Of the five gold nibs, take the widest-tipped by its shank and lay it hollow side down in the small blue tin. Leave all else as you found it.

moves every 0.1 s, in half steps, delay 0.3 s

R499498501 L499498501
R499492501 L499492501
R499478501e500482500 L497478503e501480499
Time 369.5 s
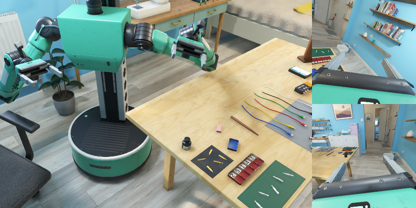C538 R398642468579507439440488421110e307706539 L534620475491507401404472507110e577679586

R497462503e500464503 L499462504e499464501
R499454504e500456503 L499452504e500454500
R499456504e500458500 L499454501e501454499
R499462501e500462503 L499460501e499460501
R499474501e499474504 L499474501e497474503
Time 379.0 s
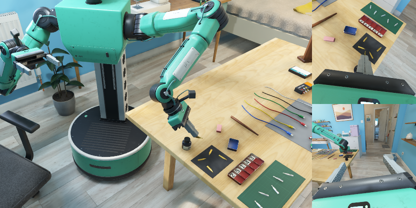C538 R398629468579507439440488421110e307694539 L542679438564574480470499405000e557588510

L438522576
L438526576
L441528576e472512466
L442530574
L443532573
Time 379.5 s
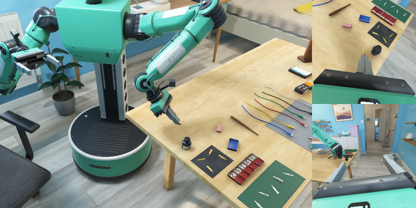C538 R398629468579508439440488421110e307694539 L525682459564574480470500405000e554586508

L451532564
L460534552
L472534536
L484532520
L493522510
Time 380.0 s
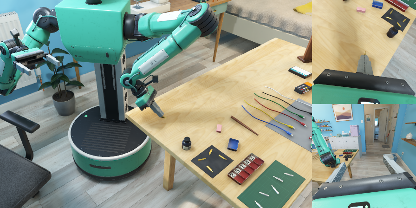C538 R398629468579508439440488421110e307694539 L510690478564574480470500405000e544589497

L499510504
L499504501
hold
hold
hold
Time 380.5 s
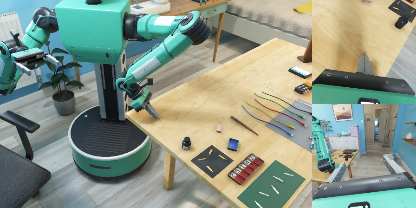C538 R398629468579508439440488421110e307694539 L506697483564574481470501404000e538594491

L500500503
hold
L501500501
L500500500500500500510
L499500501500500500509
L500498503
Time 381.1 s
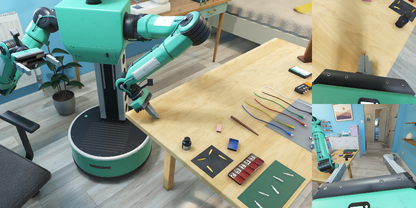C538 R398629468579508439440488421110e307694539 L505698483564574481470501404000e538594491

hold
L500496500
L500488500e507500504
L500480500499502501500
L507474493496508502500
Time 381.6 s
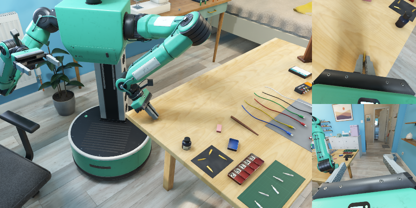C538 R398629468579507439440488421110e307694539 L505698483564574481470501404008e538594491

L516470482496516502540
L524472471494524500540
R504500501500500500460 L533476462493528502540
R528514499503498506460 L537478458492532503535
R554528498506496508468 L539480457490534505500
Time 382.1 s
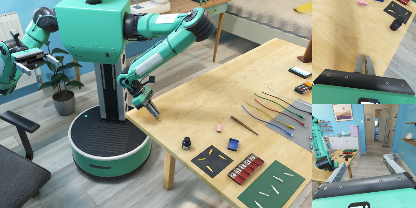C538 R398629468579507439440488421110e307694539 L507693481562575475464499407014e543591495

R566536496508494512500 L539480457490534502500e571504577
R572540496509494514500 L537478458490534502500
R575542496509494514500 L537478458492534503500
R578544498509494514500 L537478458492534503500
R581546501510494515500 L535478459490534502500
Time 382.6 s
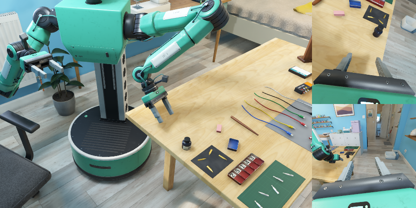C538 R408635467580514442443488419064e313694534 L517687469549573453438491422071e559588513

R582546503510492515500 L535478459489534503500
R585546505510492515500 L534478461489534503500
R585548511510494515500 L534476461490534502500
R584548515512494514500 L532476459492532503500
R583546520512492514500 L533476462492532503500
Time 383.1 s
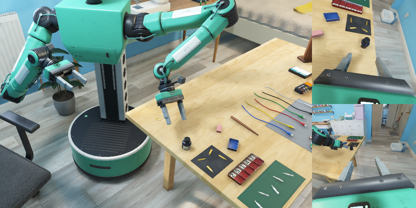C538 R430648466581530449450488414064e327695523 L527682457528570434417483447071e577595539

R583546522510492515500 L534476463490534502500
R583546525510494515500 L535476462490534502500
R584546527509494514500 L533476462492534503500
R583544528509492514500 L531476463492534503500
R582544529510492515500 L533476465490534505500
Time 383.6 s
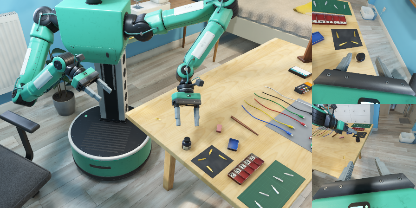C538 R454661470579546459458491410064e345694515 L536676445503564423405477478071e579590553

R579542530509494514500e573494494 L533476465490534505500
R575540528509494514500e572496499 L533476465492534503500
R570538527510494512500 L530478465492532503500
R566536523509494511500 L526478469492530503500
R562532522507494510500e546474486 L524480474493528502500
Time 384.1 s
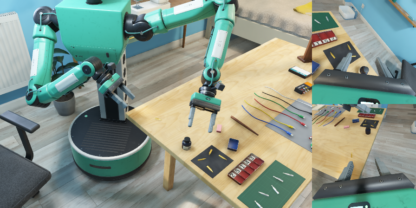C538 R478674477574560469465495407064e364693512 L546671435475556421404474512071e578588554

R555528523506496508500e535464477 L519484482493520502500
R546524521505496507500e527462476 L512488490496514502500
R526514513503498506500e518476484 L504492496
R507502504
hold
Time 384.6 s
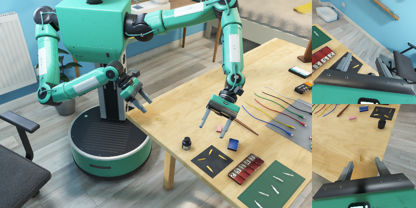C538 R497684483568570478470499405064e378687509 L554666426453551427412473538071e578592548

hold
hold
hold
R497498503
R497496503
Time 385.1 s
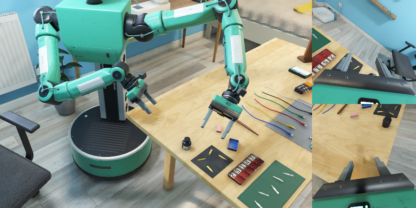C538 R500686484566572480471500404064e381684507 L555666425451550429413473541071e578592546

R497496503
hold
hold
R507520498500500500460
R514540494500500500460
R517544494499500499464
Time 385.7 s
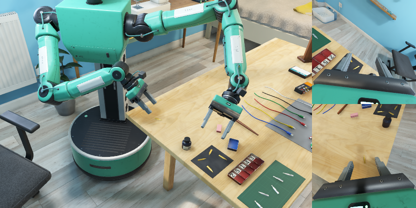C538 R500686484566572480471500404064e380684507 L555666425451550429413473541071e578592546

R514538497499502499500
R510528498
R507518498
hold
hold
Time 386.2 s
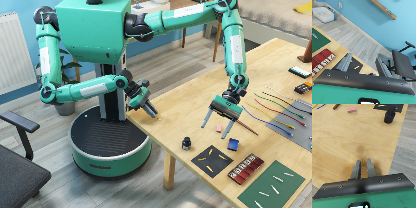C538 R504696483566572479470500404017e382687509 L555666425451550429413473541071e578592546

hold
hold
R499498501500500500491
hold
hold
hold
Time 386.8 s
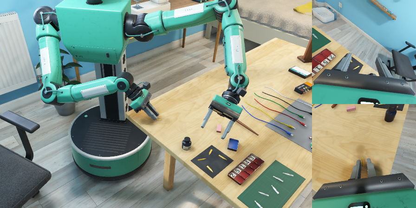C538 R505698482566572479470500405017e382688510 L555666425451550429413473541071e578592546

hold
R497500503
R497502503
R497502503
R497502503
R499504501
hold
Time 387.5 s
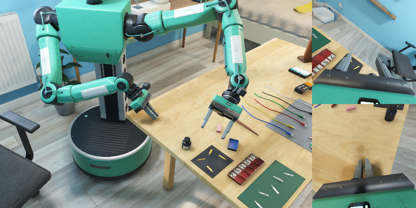C538 R504699482566572479470500405007e382688510 L555666425451550429413473541071e578592546

R499500501
hold
hold
R499498501500502500493
hold
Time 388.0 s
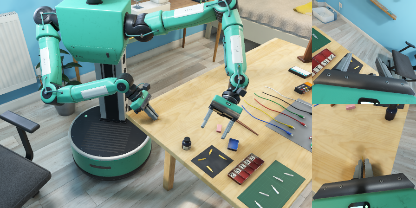C538 R504700482566572479470500405007e382688510 L555666425451550429413473541071e578592546

R500498503500500500500
hold
R499496501
R499484501497498500500 L495498512503504503500
R500470503494496500500 L488498522509506505500
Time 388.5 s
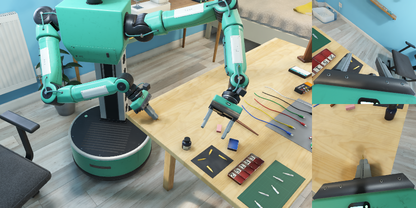C538 R504700482566572479470500405000e382688511 L555666425451550429413473541071e578592546

R500464506489492498500 L479498532516510509500
R502464504483490495500 L471498544522516515500
R503468506477486495500 L468500549523518516500
R505470507474482495500 L469500551525518515500
R506472505472482495500 L469500551526518516500
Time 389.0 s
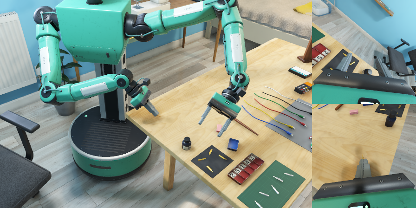C538 R505694483568570477474494404000e382686509 L552666430444553436417464544071e577589546

R506472505471482493500 L468500549525516517500e488486478
R506472508471482493500 L468500549525516517500
R505472510470482494500 L469498551525518515500
R505472507470480494500 L469496551525518515500
R505474507471480493500 L469498551525518517500
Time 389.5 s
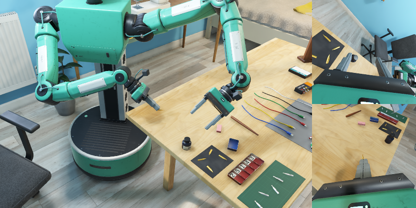C538 R507686484575560472488470405000e378683506 L543667444427555460432442545071e573583543

R506472508471482493500 L469496551525518517500
R506472508470482494500 L471496552526518516500e492504476
R505474510470482494500 L469496551523518516500e491502475
R503472508471482493500 L471496549523518516500e496510477
R505472510470480494500 L472494551525518517500e498514479
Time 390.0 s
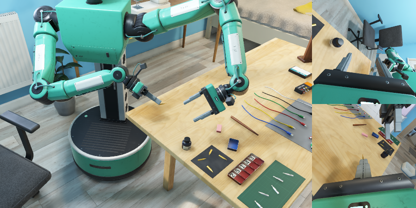C538 R508679485584547471502445417000e374679502 L535667457414549486450423539071e571582539

R506474511472480495500 L472494551526518516500
R505472510473482494500 L472496551525518515500
R503472508473482494500 L472494548523516516500
R505478510474484495500 L473494546523516516500
R503480508477486495500 L478494542520516513500e496514477
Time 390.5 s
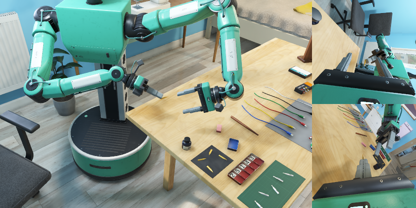C538 R510672488591534475512424436000e371673498 L528666470407535511468409525071e570583534

R502484507481488496500 L484496532515510511500e496510480
R500486506487492496500 L489496520509506505500e498508487
R500492506494496497500
L496496504501502501500
hold
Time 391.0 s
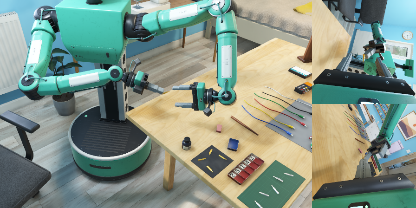C538 R511667489595526481515412456000e368666495 L523665480406520528482402511071e569586530

L499498501
L496498504500500500460
L478500518500498500460
L460502531500498500460
L462502533500498500470e499490507
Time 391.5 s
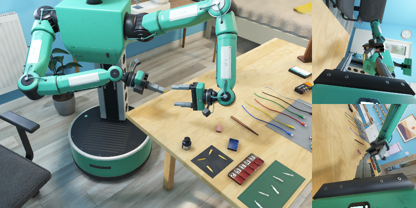C538 R511666489595525482515411457000e368666495 L522665481406519529483402510071e569587529

L473504527
L484502518
R499498501 L490500510
hold
hold
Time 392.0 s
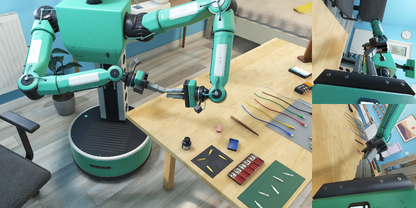C538 R511666489595525482515411457000e368666495 L514666488406519528483402509013e569584532

hold
L500498503500500500494
hold
hold
L497498503500500500497
hold
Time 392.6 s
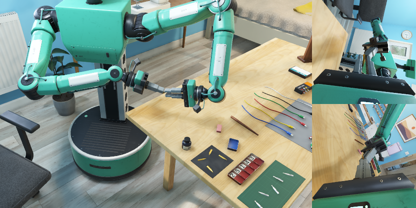C538 R511666489595525482515411457000e368666495 L514666488406518528484402509007e569584532

hold
R499498501497500500510 L499498501500500500507
R499498501497500500509
R499498501500500500500
hold
R485492508 L506498500499500499500
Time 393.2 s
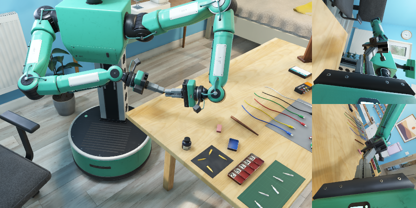C538 R511666489595525482515411458010e368665495 L514666488406518528484402509006e570584532

R461484518 L519498491496500496500
R439476522503502497500 L530500482493496490500
R424472517508506494500 L539504479487494485500e497492503
R417474507512508492518 L547510476482492481500e496488504
R412476495517510488500 L550516475479490478500e497488509
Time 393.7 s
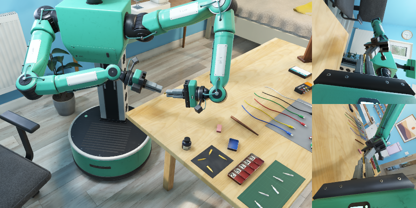C538 R508665491595525482515411458008e365666495 L516667487406520528483402510007e570584533

R416478488518512487500 L553518475478490477500e499488513
R424482484518512487500 L554518474476490475500e499488513
R440486485515510490500 L556518472476488475500
R456490489512508492500 L554518474478488474500
R471492493507504495500 L556516475478488474500
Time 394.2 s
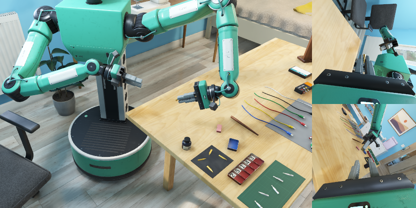C538 R485658491595520476504416446026e345673500 L529670480410540515464410524007e569581536

R487496499503502497500 L556516472476488475500e499492513
L556516472476488475500e499494510
L556516472478490474500e502496513
L557514474478490474500e505498515
L557514474476488475500e506502514
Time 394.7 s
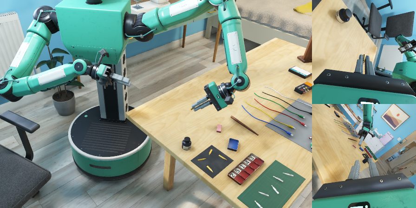C538 R475656489595516472495421438026e336678505 L545676472421561494442428537007e569578540

L557514474476488475500
L557514474478488474500
L557512474478488474500
L557510474476488475500
L556510472476488475500
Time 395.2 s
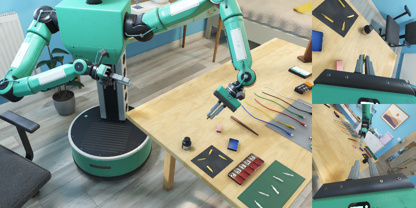C538 R475656489595516472495422438026e336678505 L561681464439574472423452542007e571577545

L557510474476488475500e513518512
L554508477478490477500e513520512
L547508478482490478500
L540506483484492482500
L528502488488494486500
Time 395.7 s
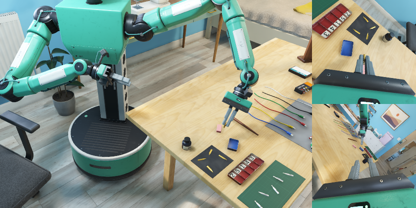C538 R475656489595516472495421438026e336678505 L575684456459577452411478541007e574581550

L517502494493496490500
hold
hold
hold
L491512483499500501500
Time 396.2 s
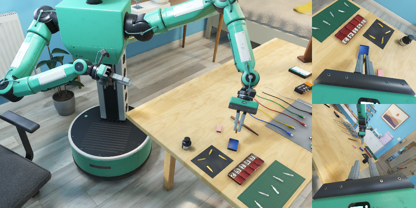C538 R475656489595516472495421438026e336678505 L587687451476575438407500536007e577586554

L483528465
L482536464
L485530472
R497496503 L489524482
L493520490
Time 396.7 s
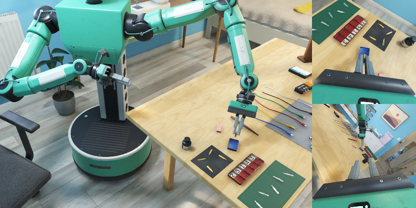C538 R475656489595516472495421438026e336678505 L585690447476574437407500536007e578590551

L497514497
L499508501
hold
hold
L497496503
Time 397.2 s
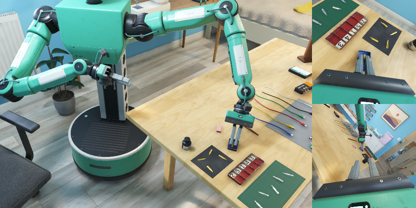C538 R475656489595516472495421438026e336678505 L583698442476574437407500536007e579597546

hold
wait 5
L499494504500500500510
L499494504500500500506
L499496501
hold
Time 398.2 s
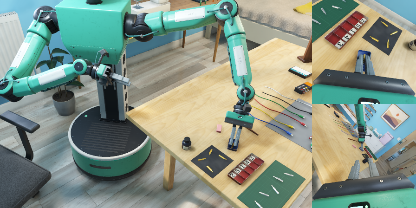C538 R475656488595516472495421438026e336678505 L583698442476574437407500536007e580597546

L499490504
L500478508
L502464515
L508454527
L513446536500500500518
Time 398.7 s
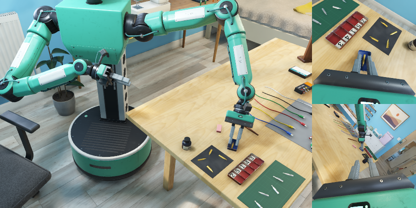C538 R475656488595516472495422438026e336678505 L583697442476574437407500536013e579596547

L514442546e486450530
L517442549
L516444548
L513452542
L510462534
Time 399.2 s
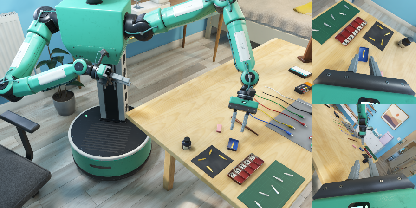C538 R475656489595516472495421438026e336678505 L587684451476574437406500535031e577585554

L507476522
hold
hold
hold
hold
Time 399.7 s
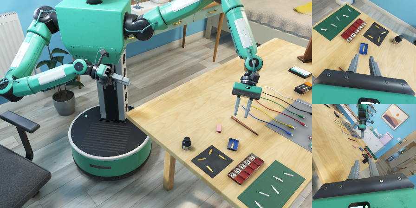C538 R475656489595516472495421438026e336678505 L590674460476574437407500536031e574576562

hold
hold
L499496501
hold
hold
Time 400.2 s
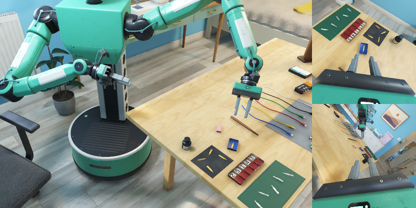C538 R475656489595516472495421438026e336678505 L590674459476574437407500536031e574576562

hold
hold
hold
hold
hold
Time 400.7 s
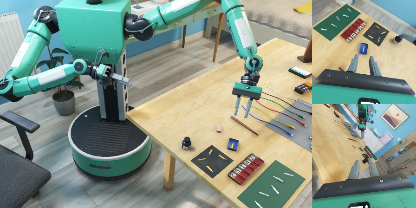C538 R475656489595516472495421438026e336678505 L590674459476574437407500536031e573576562

done
